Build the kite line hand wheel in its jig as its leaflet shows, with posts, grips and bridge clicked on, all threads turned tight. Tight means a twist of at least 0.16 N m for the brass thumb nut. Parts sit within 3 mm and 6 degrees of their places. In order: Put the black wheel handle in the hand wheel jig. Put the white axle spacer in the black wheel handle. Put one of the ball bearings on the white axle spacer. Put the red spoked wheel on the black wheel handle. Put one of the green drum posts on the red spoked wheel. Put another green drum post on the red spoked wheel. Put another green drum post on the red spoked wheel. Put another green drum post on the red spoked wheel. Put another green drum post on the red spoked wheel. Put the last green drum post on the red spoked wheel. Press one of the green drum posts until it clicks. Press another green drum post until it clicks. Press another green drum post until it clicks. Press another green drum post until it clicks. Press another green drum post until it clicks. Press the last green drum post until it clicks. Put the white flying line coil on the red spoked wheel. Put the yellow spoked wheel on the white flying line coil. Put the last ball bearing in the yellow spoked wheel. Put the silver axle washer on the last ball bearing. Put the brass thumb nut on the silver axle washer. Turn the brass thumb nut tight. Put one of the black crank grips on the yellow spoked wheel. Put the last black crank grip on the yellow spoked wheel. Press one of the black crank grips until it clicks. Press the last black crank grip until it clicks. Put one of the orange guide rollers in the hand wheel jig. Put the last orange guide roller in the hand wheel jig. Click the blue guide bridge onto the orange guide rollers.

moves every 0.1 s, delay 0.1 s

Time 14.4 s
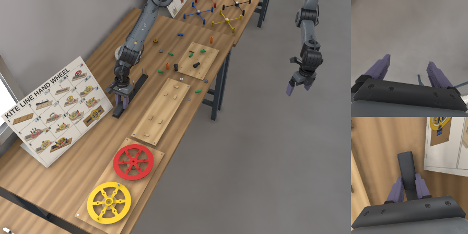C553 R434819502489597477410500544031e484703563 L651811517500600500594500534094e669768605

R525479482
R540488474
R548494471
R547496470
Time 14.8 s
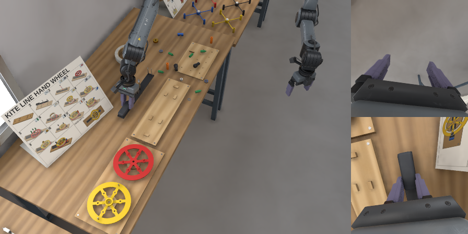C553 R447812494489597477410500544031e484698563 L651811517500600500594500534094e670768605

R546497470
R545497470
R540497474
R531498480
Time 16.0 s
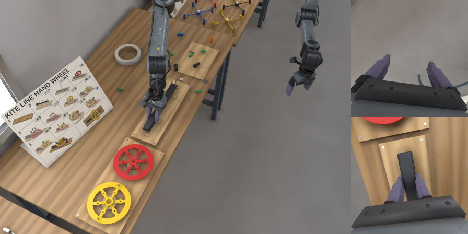C553 R474812477480596483410489542031e490709554 L651811517500600500594500534094e669768605

R502506500505499509500
R500505500503500505500
R499504500
R500502497
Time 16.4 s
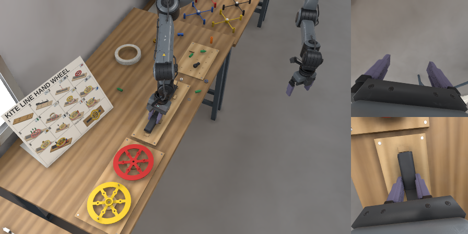C553 R474814477472595487411479541031e493713551 L651811517500600500594500534094e670768605

R501500495
R502500497
R501501498498500501500
hold
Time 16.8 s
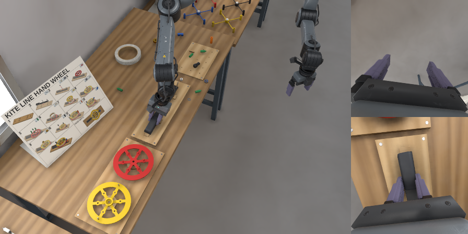C553 R475815476471595487411479541031e494714551 L651811518500600500594500534094e669768605

R501500498
R501500498498501497500
R501501499496501493500
R500503499494501489500
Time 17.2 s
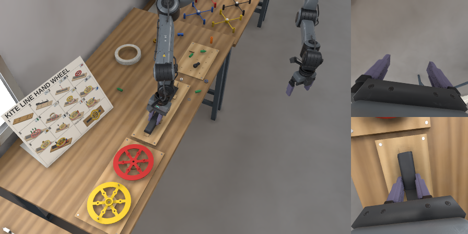C553 R474815476475596484411484542031e492713553 L651811518500600500594500534094e669768605

R500504499494500488500
R500503500496500491500
R500502500497499495500
hold
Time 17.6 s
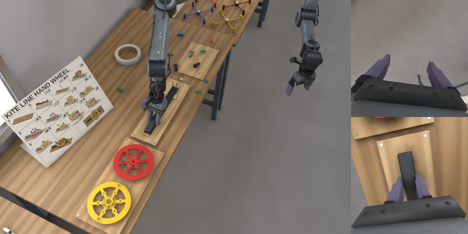C553 R474816477488597477410499543031e489711556 L651811518500600500594500534094e669768605

R500501500
R500501500500500500500
hold
R500501500500500500510
R500501500500500500509
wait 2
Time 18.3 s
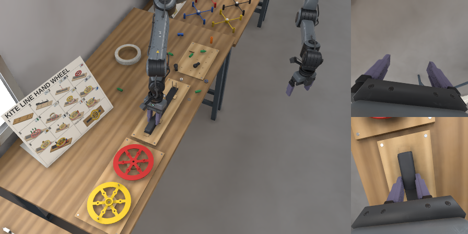C553 R474817477489597476409500542031e489710556 L651811517500600500594500534094e669768605

hold
hold
R500497500
R500481500
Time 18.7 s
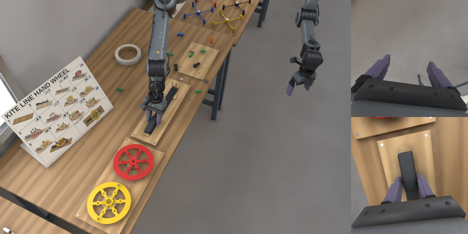C553 R474817477489597477409500542040e489710556 L651811517500600500594500534094e669768605

R500462501
R501448506501500500500
R506446514502501499487
R515467532503502498500
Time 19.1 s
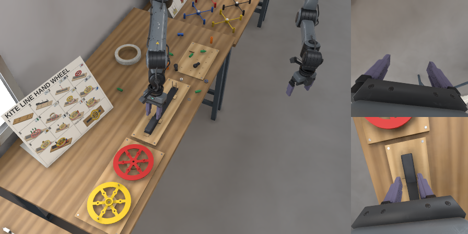C553 R475799478489597477410500543040e484695561 L651811517500600500594500534094e669768605

R524493550505502497500
R529508559506503496500
R528512560506503497500e497474516
R527512559506503497500e498478515
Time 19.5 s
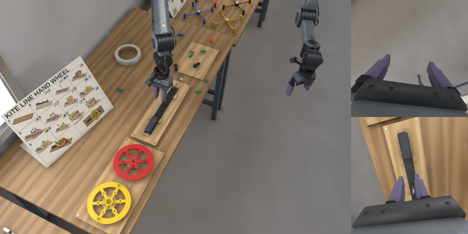C553 R485795500491598484411500546027e482679569 L651811518500600500594500534094e669768605

R528512558506503496500
R527513559506503496500
R528513558506503496500
R527512558505503497500
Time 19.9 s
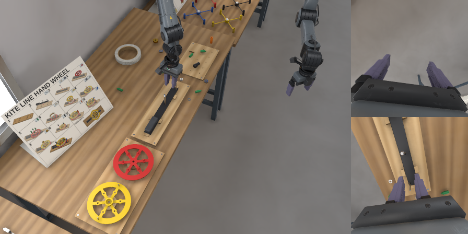C553 R497801525495600493414500550027e482671573 L651811517500600500594500534094e669768605

R526514555505502497500
R520520543504502497500
R513524528503502498500
R507517514
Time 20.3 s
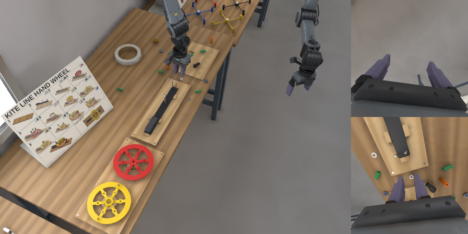C553 R507809547499600499416500553027e482673572 L651811518500600500594500534094e669768605

R502508504
hold
hold
hold
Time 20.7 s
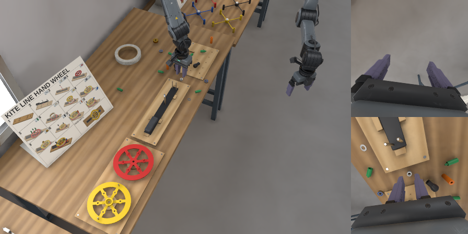C553 R508812549500600500416500554027e482675571 L651811517500600500594500534094e669768605

R501513499500500499500
R501526499
R501525500
R500517501
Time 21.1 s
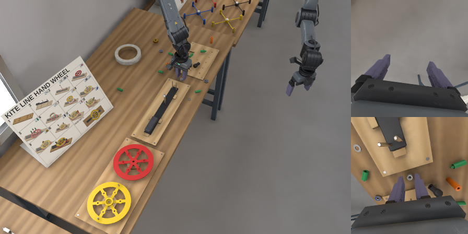C553 R508820548501600500416500554027e481682569 L651811517500600500594500534094e669768605

R499509500
hold
hold
R500500500500500500473
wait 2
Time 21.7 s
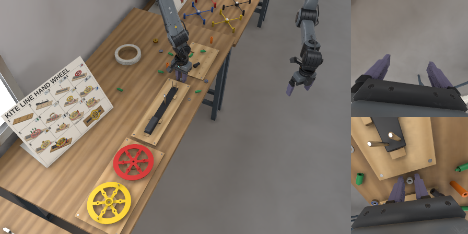C553 R508822549501600500416500554027e481684568 L651811517500600500594500534094e669768605

hold
hold
hold
hold
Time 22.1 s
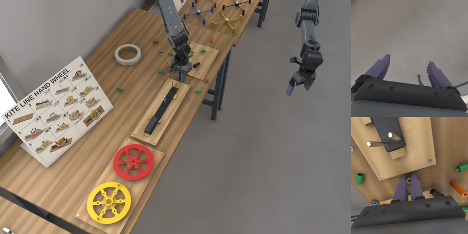C553 R508822549501600500416500554013e481684568 L651811517500600500594500534094e669768605

hold
R500481500
R499462496
R491457481500501500500
R484461465500503500500
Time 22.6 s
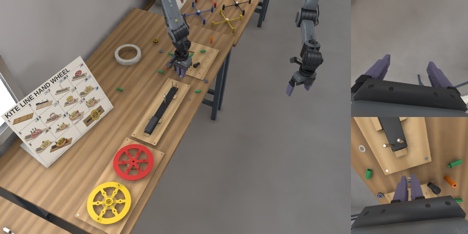C553 R506810545500600500416500554013e482674572 L651811518500600500594500534094e669768605

R478471452501505500500
R475480445501505500500
R474484443500505499500
R475485444500505500500
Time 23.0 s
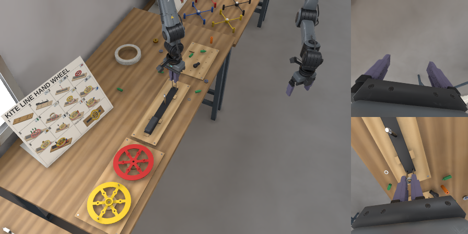C553 R496799522501600500420501560013e482674571 L651811517500600500594500534094e669768605

R478490452500504500500
R484495462500503500500
R491499479
R497502494500501501500
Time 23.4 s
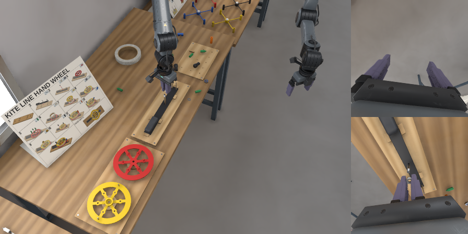C553 R489796506502600501423501564013e482684566 L651811517500600500594500534094e670768605

hold
hold
hold
R496502497
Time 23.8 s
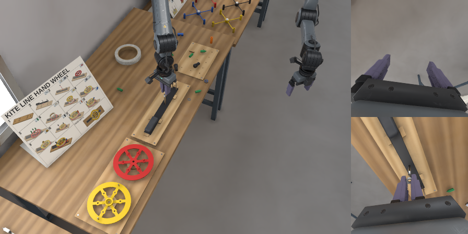C553 R489797506501600501424500565013e482684566 L651811517500600500594500534094e669768605

R494504495
R496505496
R499505498
R500505500
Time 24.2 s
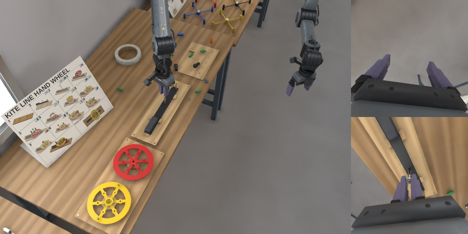C553 R487799504501600501424500564013e483687565 L651811517500600500594500534094e669768605

R500507500
R500519500
R500531500
R500537500499500500500
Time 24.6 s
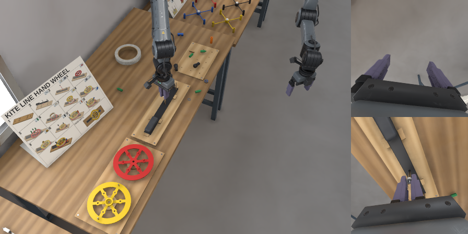C553 R487807504501600501424500564013e483692563 L651811517500600500594500534094e669768605

R500535500
R499524500
R499510500
R499502499
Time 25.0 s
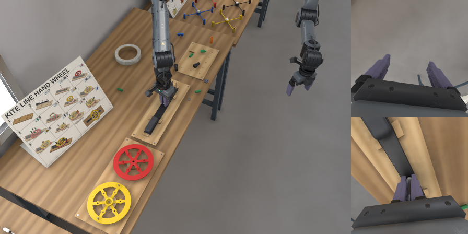C553 R487817504501600500424501564013e485700561 L651811517500600500594500534094e669768605

hold
R500500500
hold
R500500500500500500510
R500500500500500500507
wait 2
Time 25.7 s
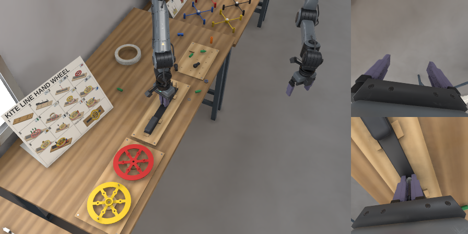C553 R487817504501600500424501564014e485700561 L651811517500600500594500534094e669768605

hold
hold
R500497500
R500482500
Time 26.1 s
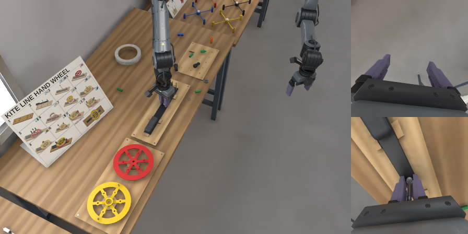C553 R487817504501600500424501564020e484699561 L651811517500600500594500534094e669768605

R500463500
R500448499
R499442502
R499448516e496457521
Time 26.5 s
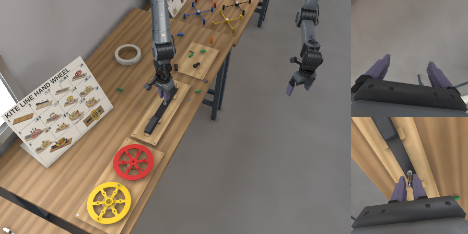C553 R487800504501600499424501564020e482684566 L651811517500600500594500534094e669768605

R498461532501501500514
R497487548501502500500
R496508558500502499500
R496517562500502499500
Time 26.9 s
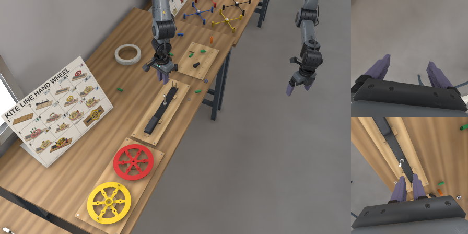C553 R486788520500600500425500566020e482666577 L651811517500600500594500534094e669768605

R495517562500503500500
R495517561500503500500
R496517561500502500500
R495518561500502500500e500494514
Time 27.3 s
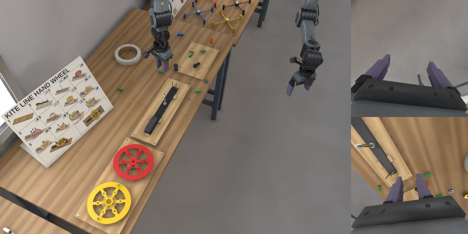C553 R483795547500600500427500569034e483659584 L651811517500600500594500534094e669768605

R495518561500502500500
R496517561500502500500
R496517561500503500500
R495517561500503500500
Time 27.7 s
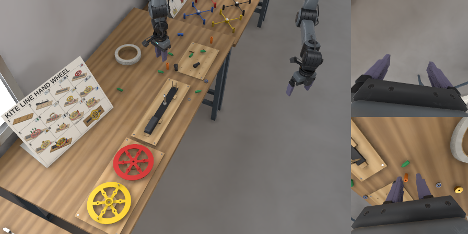C553 R482803574500600500430500571034e483659588 L651811517500600500594500534094e669768605

R495517561500502500500e494515502
R495515553500502500500e494517502
R497512542e495519494
R498507524e497514489
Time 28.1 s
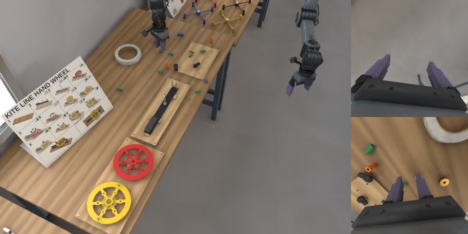C553 R480810599501600500432501574034e480667587 L651811518500600500594500534094e669769605

R500504508e499508490
Re500504495
hold
hold
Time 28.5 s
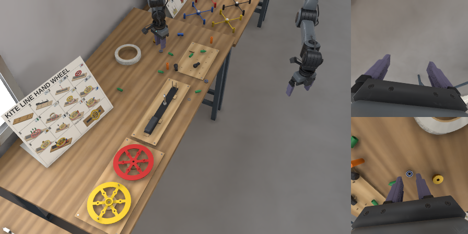C553 R479812603501600500432501574034e480669584 L651811517500600500594500534094e669769605

hold
R500513500e498517487
R500526500500501501500e497533476
R502526500e498533479
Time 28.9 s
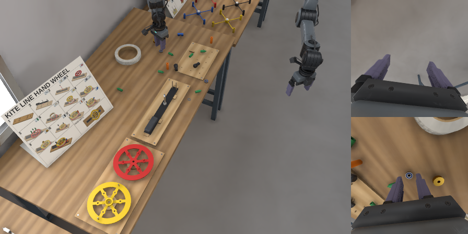C553 R479817603500600500433500574034e479676579 L651811517500600500594500534094e669769605

R501518500e500523485
R499509500
hold
R500500500
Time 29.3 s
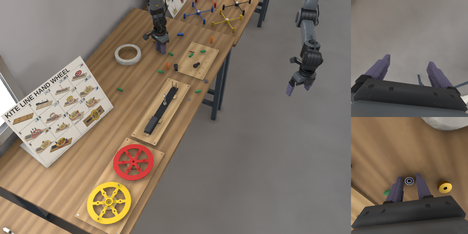C553 R479822603500600500433500574034e479682575 L651811517500600500594500534094e670768605

R501500500500500500466
hold
hold
hold
hold
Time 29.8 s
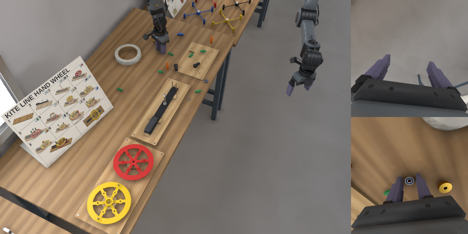C553 R479822603500600500433500574022e479682575 L651811517500600500594500534094e669768605

hold
hold
hold
R500484494
R501469484500499500500
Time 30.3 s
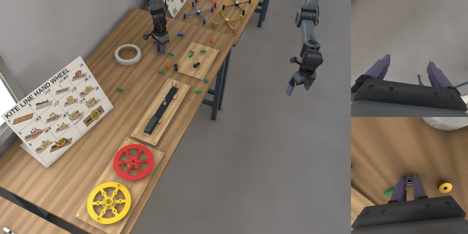C553 R480820602500600500433500574021e480679576 L651811518500600500594500534094e669768605

R502470465500498500500
R506480447500498500500
R507485438501498500500
R507487436500497500500
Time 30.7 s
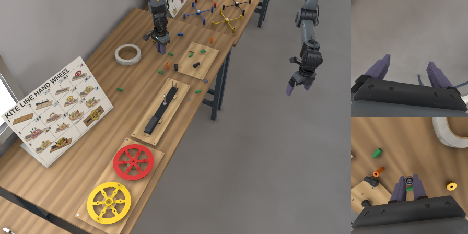C553 R482809581499600500431500572021e483664579 L651811517500600500594500534094e670768605

R506487436500497500500
R506487437500498500500
R506487436500498500500e499504498
R506488436500497500500
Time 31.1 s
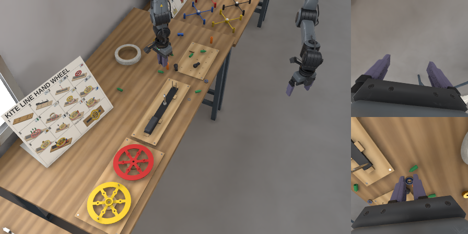C553 R484804553499600500428500570021e483662578 L651811517500600500594500534094e670768605

R506488437
R507488438500498500500
R507487437500497500500
R506488438500497500500
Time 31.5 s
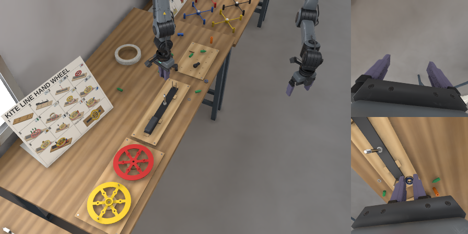C553 R487798525500600500425500567021e482670573 L651811517500600500594500534094e670768605

R505492446
R504497458500499501500
R503501478
R501502494
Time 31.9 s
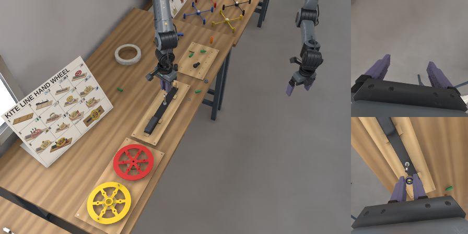C553 R489796507499600500424499565021e482682566 L651811517500600500594500534094e670768605

hold
hold
hold
R496503495500500499500
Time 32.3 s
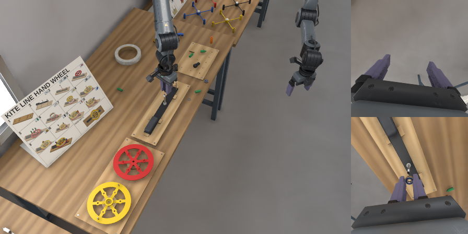C553 R489796507499600500424499565021e482682566 L651811517500600500594500534094e669768605

R492506490
R494506493
R498505498
R500505500
